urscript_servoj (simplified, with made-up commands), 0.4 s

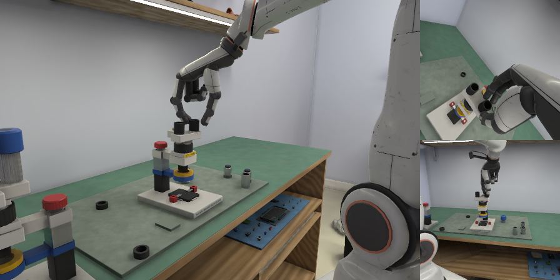R joints 10 -7 104 16 69 -84, 563 34 249, 7 1 -100, 74 66 6, 30, tips 21 41 176, 34 92 178, 9 92 177, -14 57 94, -30 55 85. Torso joints 328. Base. Camera -117 462 359, 80 -56 -21, -57 -82 1
servoj([0.1804, -0.1287, 1.8228, 0.2765, 1.2091, -1.4641])
rq_move(199)
set_thumb([0.021, 0.041, 0.176])
set_index([0.034, 0.092, 0.178])
set_middle([0.009, 0.092, 0.177])
set_ring([-0.014, 0.057, 0.094])
set_little([-0.030, 0.055, 0.085])
set_torso([0.328])
set_base([0.000, 0.000, 0.0000])

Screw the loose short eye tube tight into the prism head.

servoj([0.2146, 0.1121, 1.5524, 0.1495, 1.7376, -2.1948])
rq_move(201)
set_thumb([0.021, 0.043, 0.176])
set_index([0.034, 0.091, 0.178])
set_middle([0.009, 0.090, 0.177])
set_ring([-0.014, 0.057, 0.093])
set_little([-0.030, 0.056, 0.084])
